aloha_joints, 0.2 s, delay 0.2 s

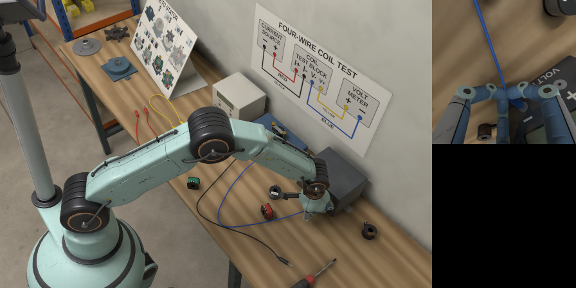R joints 28 46 78 16 38 -57, 561 -288 32, 22 0 -98, 93 31 21, 0, tips 0 -2 133, 8 7 133, -9 3 131. Torso joints 265. Base. Camera -86 -629 1173, 38 51 -77, 80 -60 0
[0.496, 0.810, 1.363, 0.276, 0.660, -0.999, 0.00, 0.000, -0.002, 0.133, 0.008, 0.007, 0.133, -0.009, 0.003, 0.131, 0.265, 0.000, 0.000, 0.000]

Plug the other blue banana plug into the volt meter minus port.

[0.480, 0.844, 1.282, 0.218, 0.734, -0.681, 0.00, 0.000, 0.002, 0.129, 0.004, 0.002, 0.129, -0.005, 0.003, 0.129, 0.265, 0.000, 0.000, 0.000]
